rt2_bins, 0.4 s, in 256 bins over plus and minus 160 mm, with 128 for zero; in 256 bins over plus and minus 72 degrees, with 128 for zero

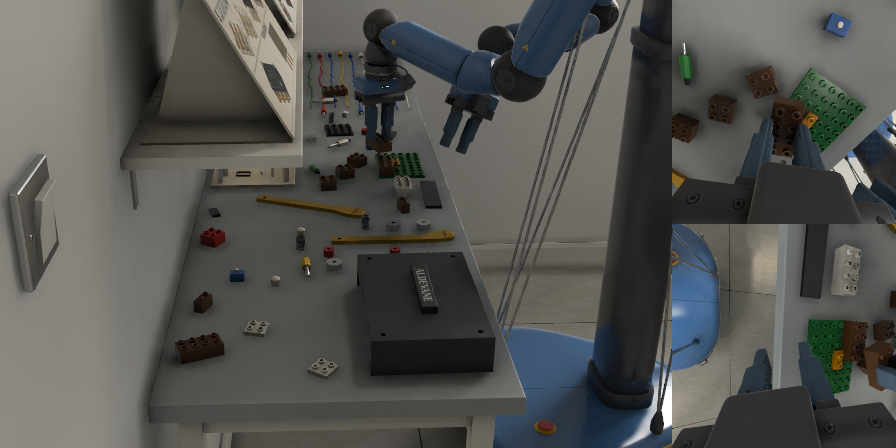R 275 -75 838, 39 28 -88, 86 23 45, 31. L 432 -96 857, 1 1 -100, -93 -38 -2, 24. Base. Camera 576 1743 1505, -3 -91 -42, -100 3 -1

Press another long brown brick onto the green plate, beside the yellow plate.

0 128 128 128 128 128 128 170 120 103 121 127 129 94 219 128 128 128
